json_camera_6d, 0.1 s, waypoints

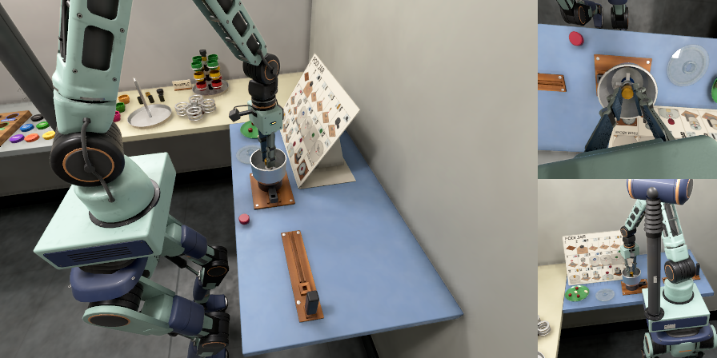R -3 -65 794, 5 71 70, -46 -61 65, 24. Base. Camera 1435, -5 -71 -70
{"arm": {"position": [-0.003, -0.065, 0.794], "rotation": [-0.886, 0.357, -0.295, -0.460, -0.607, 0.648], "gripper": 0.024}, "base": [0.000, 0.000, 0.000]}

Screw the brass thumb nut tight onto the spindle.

{"arm": {"position": [-0.002, -0.065, 0.794], "rotation": [-0.953, 0.246, -0.178, -0.299, -0.659, 0.690], "gripper": 0.013}, "base": [0.001, -0.001, 0.000]}
